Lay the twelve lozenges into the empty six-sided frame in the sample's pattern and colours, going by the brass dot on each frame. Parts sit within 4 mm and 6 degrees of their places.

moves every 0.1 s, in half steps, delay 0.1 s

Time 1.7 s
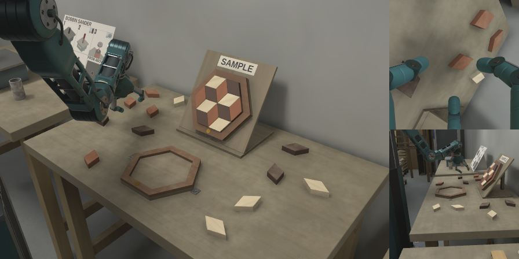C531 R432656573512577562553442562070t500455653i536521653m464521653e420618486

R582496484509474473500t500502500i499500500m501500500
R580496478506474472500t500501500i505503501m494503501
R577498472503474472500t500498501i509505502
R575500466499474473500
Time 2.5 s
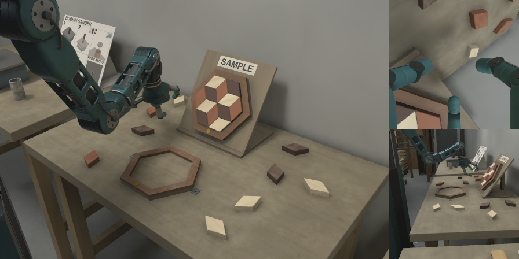C531 R465656560513570570500429571067t500458653i536521653m464521652e429621476

R563508438484474477500
R559510433481474479500
R543508448486482485500
R520502477492492493500
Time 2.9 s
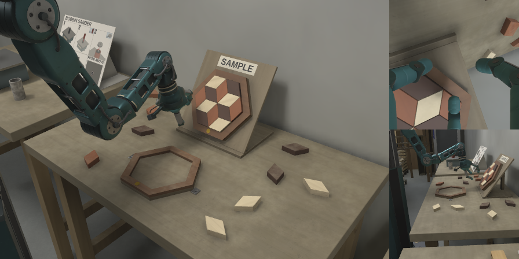C531 R478658547511576564475440576067t500458653i536521653m464521652e432622472

hold
hold
hold
hold
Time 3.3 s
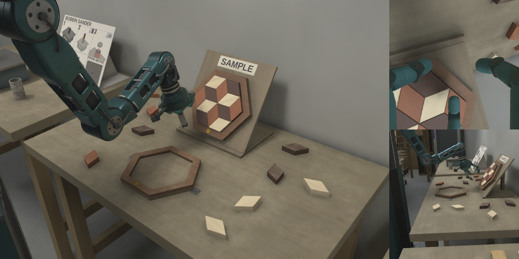C531 R480658545511577562473442577067t500458653i536521653m464521652e432622471

R522504467492490493500
R544508433482480486500
R549512413475476487500
R545512411471478489500
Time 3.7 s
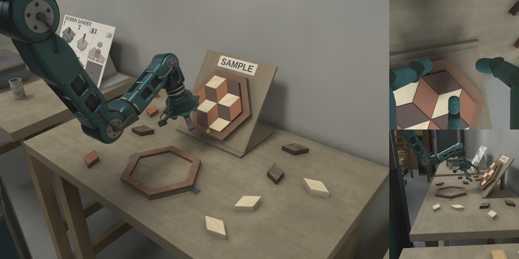C531 R485659536511582556462451578067t500458653i536521653m464521652e433623469

R541510409470478491500
R537508408468478492500
R532506401467480493500
R528506399466482496500
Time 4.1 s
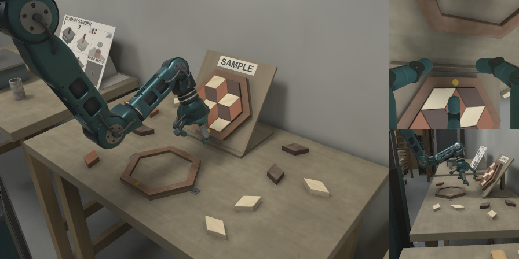C531 R494662515508592538446472580067t500458653i536521653m464521652e435624464

R524504397467484500500
R521500397467484503500
R514498405467486503500
R510496416471488505500
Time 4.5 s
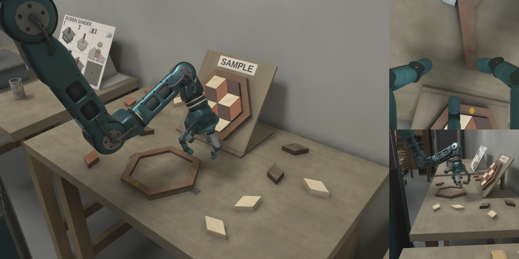C531 R499662492504599516437490577067t500458653i536521653m464521652e435625460

R507496434477490506500
R505496451482492504500
R508500468491490502500
R518506478497486500500
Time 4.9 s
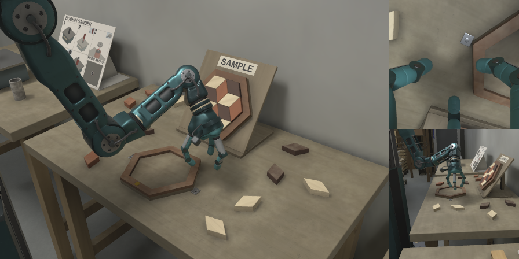C531 R500661479500600501431500573067t500458653i536521653m464521652e435625457

R528510478499480498500
R536514474500474500500
R542516469500468500500
R547516466500466500500
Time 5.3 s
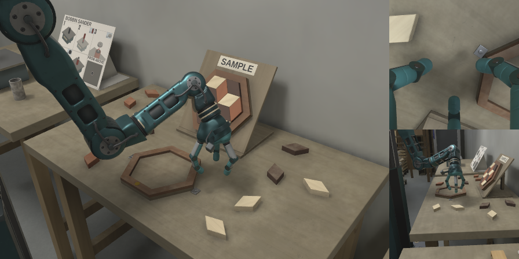C531 R506664473499600500420500560067t500458653i536521653m464521652e436626455

R547514466502464499500
R547516466502464499500
R546520464500466497500
R546524464500466497500
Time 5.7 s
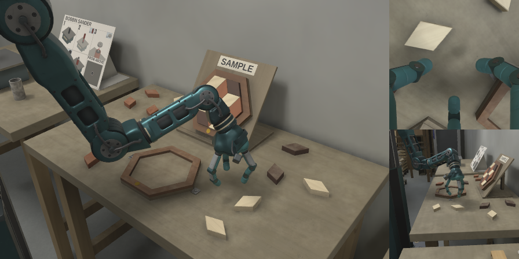C531 R516668466499600500407499537067t500458653i536521653m464521652e439625452

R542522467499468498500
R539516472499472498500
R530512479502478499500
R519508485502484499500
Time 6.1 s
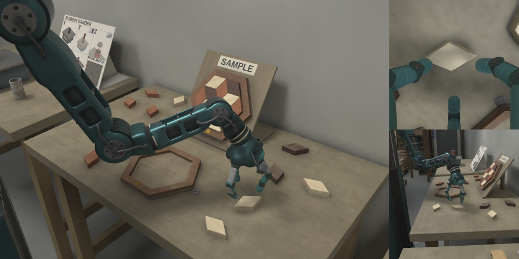C531 R525672459500600500401500515067t500458653i536521653m464521652e443624449

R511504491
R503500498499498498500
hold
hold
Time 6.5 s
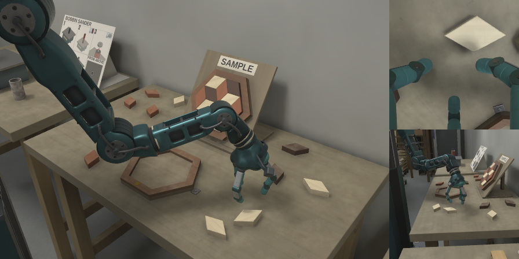C531 R527673457500600500400500510067t500458653i536521653m464521652e445623448

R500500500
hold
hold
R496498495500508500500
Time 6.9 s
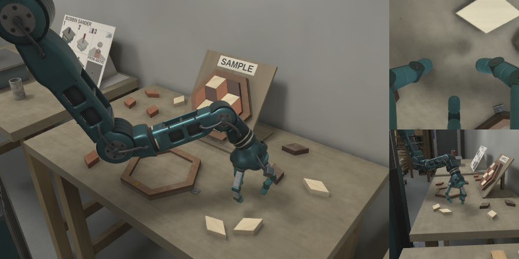C531 R527673457500600500401500510067t500458653i536521653m464521652e445623448

R491496492500516500500
R485496487500524500500
R482498484500530500500
R478500482501534502500
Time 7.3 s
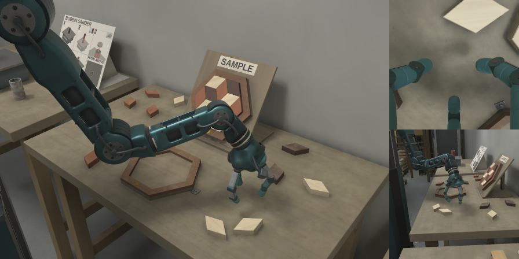C531 R525672455501600500403500524067t500458653i536521653m464521652e444624448

R477500480501536502500
R478500479498538501500
R478500479498540501500
R477500480500540500500
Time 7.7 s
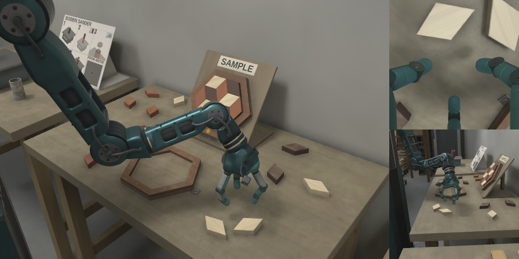C531 R520672451500600500413500549067t500458653i536521653m464521652e441625447

R476500479500538500500
R476500479498538501500
R477500477498538501500
R477500480498538501500
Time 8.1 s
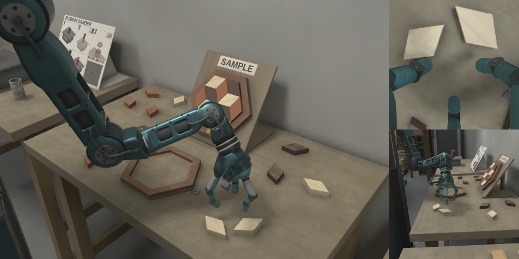C531 R515672446500600500431500572067t500458653i536521653m464521652e439626447

R477500480498538501500
R477500480500538500500
R477502477500538500500
R477504477501540502500
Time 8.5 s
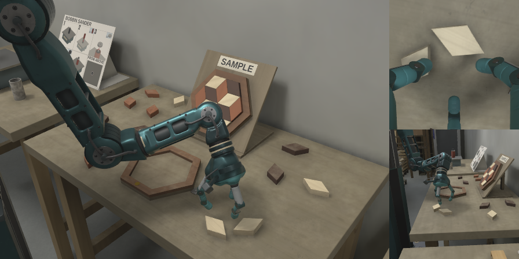C531 R510672442501600500454500589067t500458653i536521653m464521652e438626447

R478510479500538503500
R480512480498534501500
R482512484500532500500
R485512487500526500500
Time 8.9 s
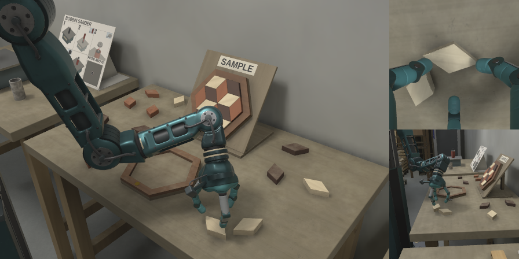C531 R505674438500600500480500598067t500458653i536521653m464521652e437626446

R490510490498516501500
R493506495498508501500
hold
hold
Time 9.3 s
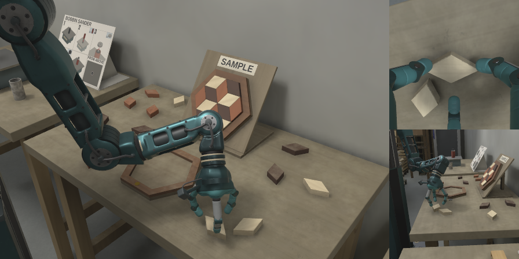C531 R503676436500600500491500600067t500458653i536521653m464521652e437626445

hold
R502514496t500505500i496497500m504498500
R503528490502500499500
R501530492t500505500i496497500m504498500
R500520497t500505500i495497500m504498500
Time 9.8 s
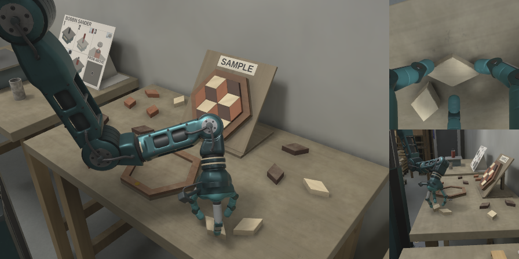C531 R504679435500600500491500600060t500462653i533519653m466519652e437626445

R500510500t500505500m504498500
Rt500505500i496497500m504498500
Rt500505500i495497500m504498500
Rt500501500i498499500m501499500
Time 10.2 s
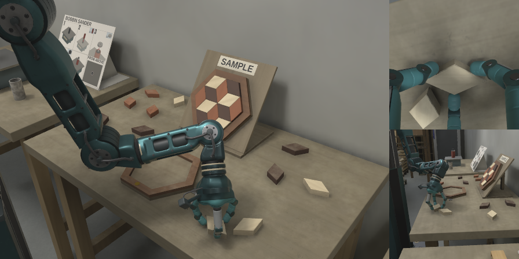C531 R504681434500600500491500600049t500468653i528516653m470517653e436627445

Rt500504498i495497498m506497498
Rt500507497i491495496m510494496
R500496500t500509497i489494496m512493496
R500478500
R497460502
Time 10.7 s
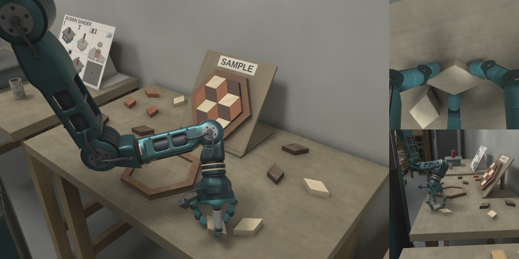C531 R504681434500600500491500600047t500469652i527515652m471517652e436627445

R489454511500496500500m512493496
R476458524498488501500
R461466541498480501500
R448474554500474500500
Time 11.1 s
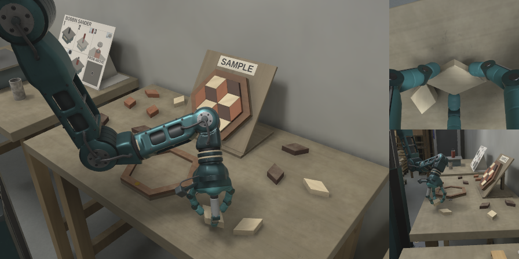C531 R501673437500600500487500599047t500470652i527515652m471517652e434627445

R435486566501468502500
R427496575501464502500
R422500579501462502500
R422502579501462502500
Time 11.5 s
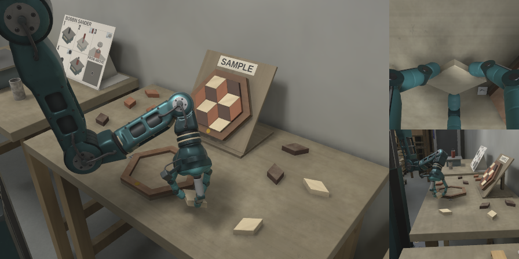C531 R488669451500600500465500594047t500470652i527515652m471517652e422629446

R425504579503462500500
R425506579503462500500
R430508573501466502500
R437510565501470502500
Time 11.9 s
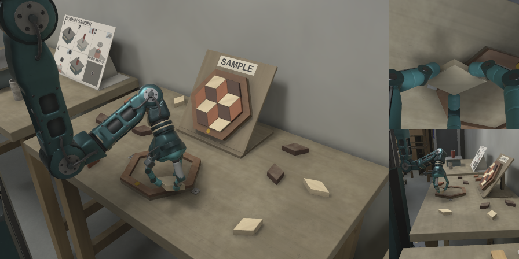C531 R472669468500600500440501580047t500470652i527515652m471517652e412630442

R452508553501476502500
R466506537501482502500i489495496
R483504521i489495496
Ri489496496
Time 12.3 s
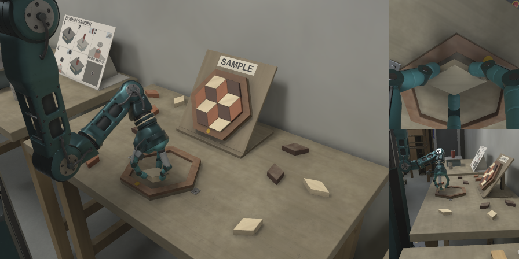C531 R461671479500600499426501568047t500470652i527515652m471517652e410630440

Ri490496497
Ri490496497
R500500500i490496497
R499502493500498500500i489496497
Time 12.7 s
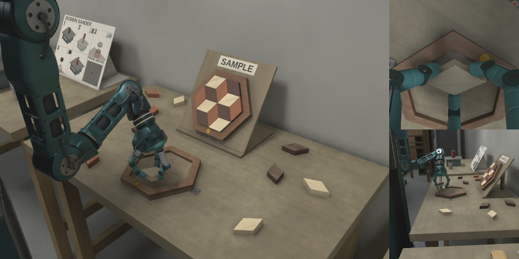C531 R460671480500600500426500567047t500470652i527515652m471517652e410630440

R500502487i489496497
R501504489i489496497
R502508496i489496496
R500518500i489496496
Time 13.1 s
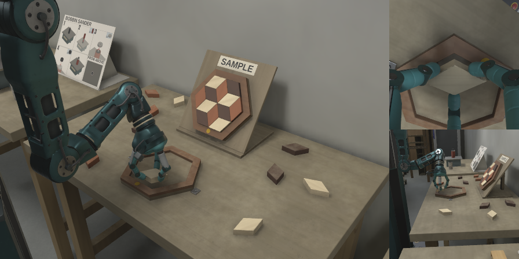C531 R460672478500600500425500567047t500470652i527515652m471517652e409630438

R498526501i489496496
R500526500i489496497
R500520500i489496497
R500512500i489497497
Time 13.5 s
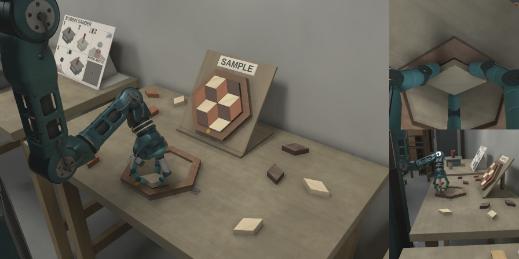C531 R460676478500600500425500566047t500470652i526515652m471517652e409630437

Ri489496496
Rt500507498i489497496
Ri489497496
Rt500505498i492498497m509494497
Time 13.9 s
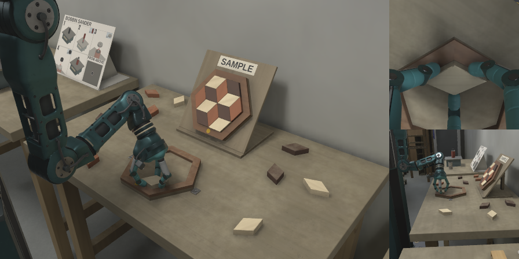C531 R460678478500600500425500566047t500470652i527515652m471517652e408630437

Rt500502499i497499499m503498499
Rt500499500i500500501m499500500
Rt500499500i501501500m499501500
Rt500498500i502501500m499501500
Rt500498500i503501500m499501500
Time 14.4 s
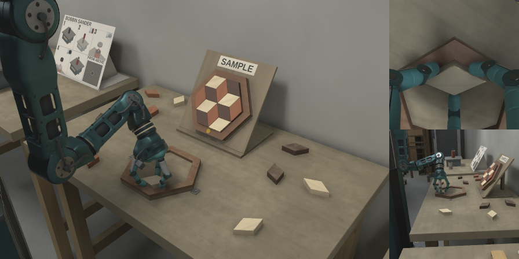C531 R460678478500600500425500566050t500468652i527516652m469518652e408630437

Rt500496500i504502500m497502500
Rm498501500
Ri503502500m499500500
hold
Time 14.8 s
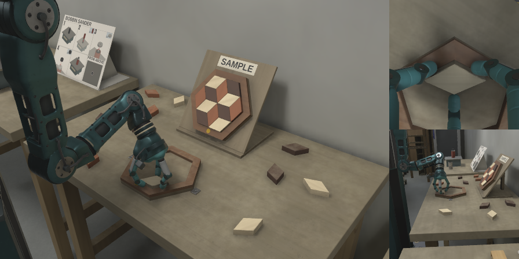C531 R460678478500600500425500566056t500464652i531518652m467519653e408630437

R500498500
R500490500i500500501
R500482500t500499500
R500480500i501500500
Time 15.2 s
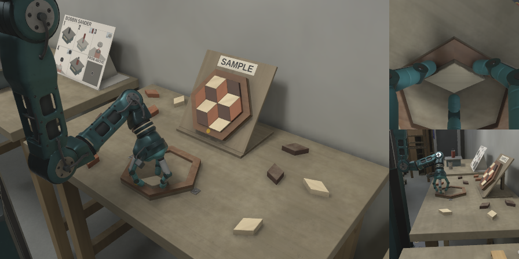C531 R460677478500600500425500567058t500464652i532519653m467519653e409630437

R500480500
R500488500
Rt500499500
hold
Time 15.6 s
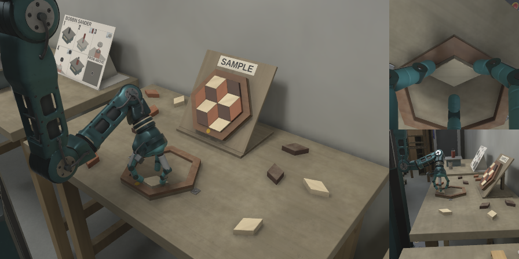C531 R460673478500600500425500566060t500462652i533519652m467519653e409630438

hold
B503500504
B514500516
B528501533
R505502504500498500500 B541502549
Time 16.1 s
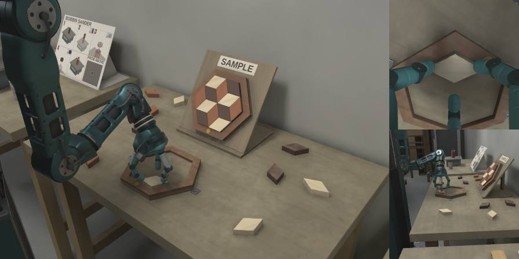C531 R461673481500600500423500564060t500462652i533519652m467519653e411630439

B551503560
B557503566
B557503566
R496500502 B554503563
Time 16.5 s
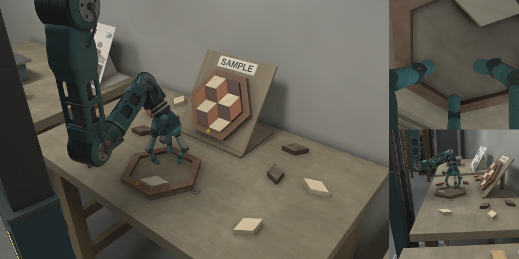C531 R471674505500600500413500549060t500462652i533519652m467519653e427630452

B547503555
B535502542
B521501524
R498496494 B508501506
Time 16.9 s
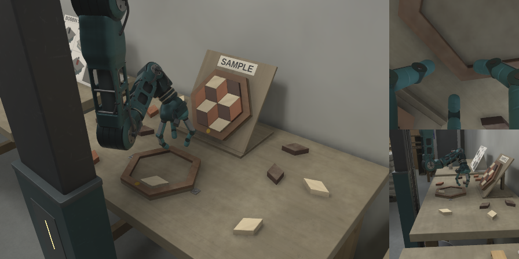C531 R475674526500600500406500535060t500462652i533519652m467519653e440630468

B501501491
B498501477
B499501463
R503502501501502502500 B500501451
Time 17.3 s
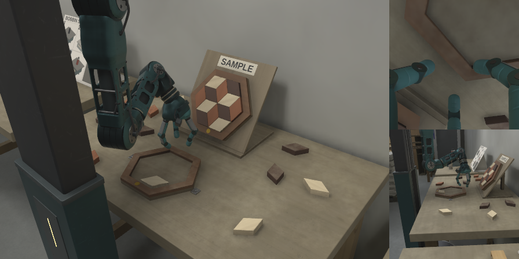C531 R477673524500600500408500538060t500462652i533519652m467519653e442630470

R505502502 B501501441
B500501433
B500501427
B500501425
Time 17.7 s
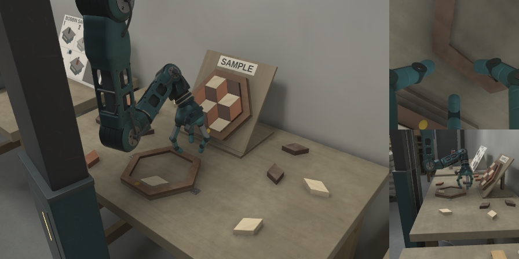C531 R489673514499600500417499555060t500462652i533519652m467519653e443630467

B501501426
B500501429
B500501435
B500501443
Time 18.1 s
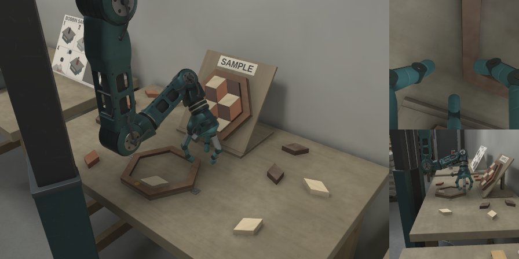C531 R499673500500600501431499572060t500462652i533519652m467519653e444630464

B501501455
B501501467
B501501481
hold
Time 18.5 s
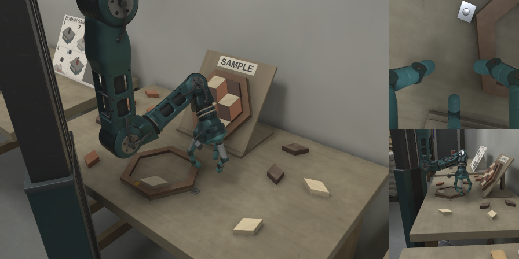C531 R503673491500600501440499580060t500462652i533519652m467519653e445630462

R500500503
hold
hold
hold
